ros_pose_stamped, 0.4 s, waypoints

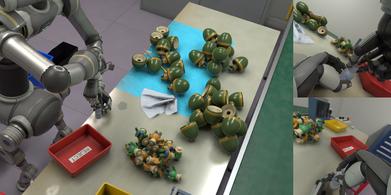R 588 -88 826, 33 5 -94, 19 -98 2, 9, tips 12 28 103, 19 47 105, 4 52 105, -8 36 47, -18 35 43. L 586 -83 789, 17 -95 -25, -99 -17 -1, 22, tips 14 -21 105, 22 -55 106, 6 -55 106, -9 -36 47, -18 -35 43. Camera 1159 -1114 1959, -25 70 -67, 90 43 11
right_pose: {position: {x: 0.5877, y: -0.0884, z: 0.8265}, orientation: {x: -0.981, y: -0.097, z: -0.170, w: 0.007}}
right_gripper: {position: 0.0091}
right_thumb: {thumb_x: 0.0123, thumb_y: 0.0279, thumb_z: 0.1034}
right_index: {index_x: 0.0194, index_y: 0.0471, index_z: 0.1046}
right_middle: {middle_x: 0.0039, middle_y: 0.0522, middle_z: 0.1049}
right_ring: {ring_x: -0.0084, ring_y: 0.0358, ring_z: 0.0466}
right_little: {little_x: -0.0183, little_y: 0.0354, little_z: 0.0427}
left_pose: {position: {x: 0.5858, y: -0.0830, z: 0.7890}, orientation: {x: 0.604, y: -0.512, z: 0.469, w: 0.391}}
left_gripper: {position: 0.0218}
left_thumb: {thumb_x: 0.0140, thumb_y: -0.0208, thumb_z: 0.1051}
left_index: {index_x: 0.0216, index_y: -0.0552, index_z: 0.1057}
left_middle: {middle_x: 0.0058, middle_y: -0.0553, middle_z: 0.1059}
left_ring: {ring_x: -0.0086, ring_y: -0.0358, ring_z: 0.0467}
left_little: {little_x: -0.0183, little_y: -0.0348, little_z: 0.0431}

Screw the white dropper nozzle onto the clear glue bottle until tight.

right_pose: {position: {x: 0.5869, y: -0.0881, z: 0.8243}, orientation: {x: -0.981, y: -0.097, z: -0.167, w: 0.009}}
right_gripper: {position: 0.0000}
right_thumb: {thumb_x: 0.0128, thumb_y: 0.0384, thumb_z: 0.0994}
right_index: {index_x: 0.0184, index_y: 0.0415, index_z: 0.1026}
right_middle: {middle_x: 0.0039, middle_y: 0.0447, middle_z: 0.1019}
right_ring: {ring_x: -0.0085, ring_y: 0.0355, ring_z: 0.0466}
right_little: {little_x: -0.0177, little_y: 0.0344, little_z: 0.0428}
left_pose: {position: {x: 0.5865, y: -0.0826, z: 0.7847}, orientation: {x: 0.608, y: -0.511, z: 0.465, w: 0.391}}
left_gripper: {position: 0.0078}
left_thumb: {thumb_x: 0.0150, thumb_y: -0.0516, thumb_z: 0.0932}
left_index: {index_x: 0.0193, index_y: -0.0439, index_z: 0.1025}
left_middle: {middle_x: 0.0045, middle_y: -0.0400, middle_z: 0.0996}
left_ring: {ring_x: -0.0087, ring_y: -0.0360, ring_z: 0.0463}
left_little: {little_x: -0.0180, little_y: -0.0348, little_z: 0.0432}
